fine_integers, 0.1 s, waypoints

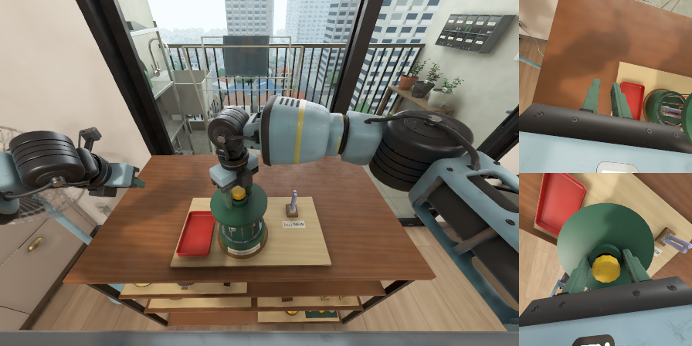R 456 58 204, -1 0 -100, 70 -72 0, 58. L 473 337 237, 57 1 -82, 0 -100 -1, 20. Base. Camera 124 0 589, 75 0 -67, 0 -100 0
45568,5844,20365,29111,11780,-106,5785,47295,33713,23731,-29942,-37,-9291,2012,0,0,0

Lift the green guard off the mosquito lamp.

45572,5839,20376,29232,11594,-52,4130,47286,33784,23687,-29969,-58,-9255,2012,-43,27,1
